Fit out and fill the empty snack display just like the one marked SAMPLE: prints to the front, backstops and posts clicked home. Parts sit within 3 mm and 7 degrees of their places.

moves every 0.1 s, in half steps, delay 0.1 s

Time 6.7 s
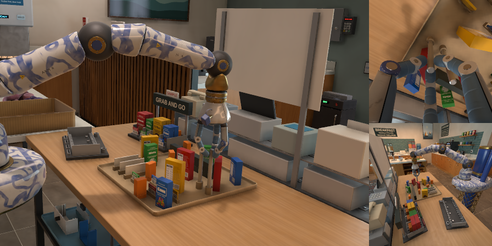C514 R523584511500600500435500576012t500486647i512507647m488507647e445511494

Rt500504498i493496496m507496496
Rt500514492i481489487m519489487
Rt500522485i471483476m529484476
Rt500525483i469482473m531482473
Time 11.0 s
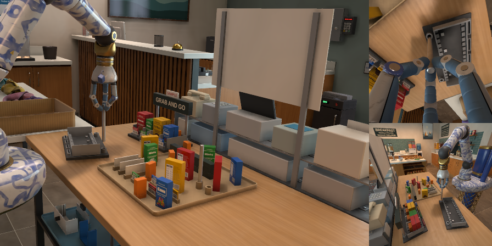C514 R431573585498600500409498542005t500490646i510505646m491505646e403479516

R500510500
R500510500
R500510500
R500512500
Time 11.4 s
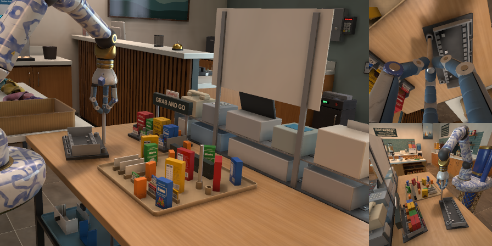C514 R431575585499600499409499542005t500490646i510505646m491505646e404480517

R500512500
R500510500
R501510498
R501510498
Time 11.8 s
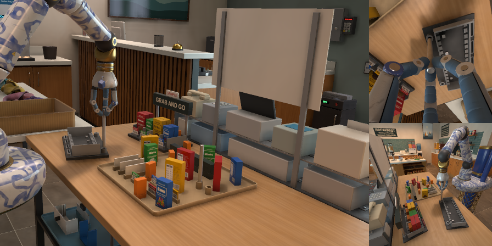C514 R431577585499600499409499542005t500490646i510505646m491505646e404481518

R500508500
R499506502
R500506500
R500508500
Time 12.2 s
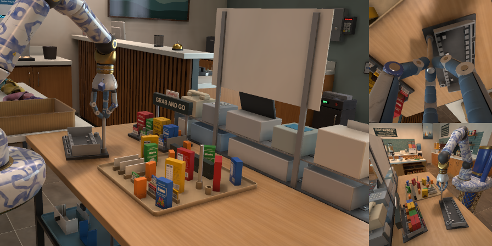C514 R431579585499600499409499542005t500490646i510505646m491505646e405481518

R500510500
R498510499
R498510499
R500510500
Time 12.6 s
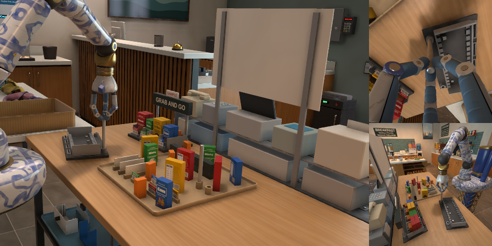C514 R431581585499600499409499542005t500490646i510505646m491505646e406482519

R500512500
R500510500
R500498500
hold
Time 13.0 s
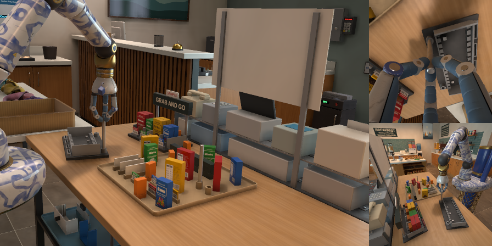C514 R431582585499600500409499542005t500490645i510505646m491505646e406482519

hold
R501500498
hold
hold
